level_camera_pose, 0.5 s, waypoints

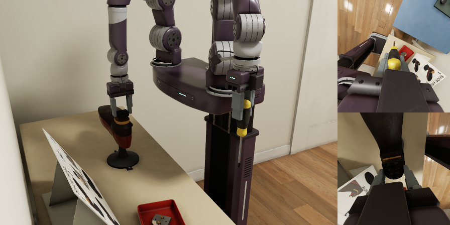R -190 554 1286, 1 100 0, 90 -1 43, 53. L 193 376 858, 0 100 0, -77 0 -64, 29. Base. Camera 795, 0 40 92, 100 1 0
R452639572501600500590499543053 L548594464500600500423500436029 B500500500

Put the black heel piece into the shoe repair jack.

R452641572501600500590499543044 L548594464500600500423500436000
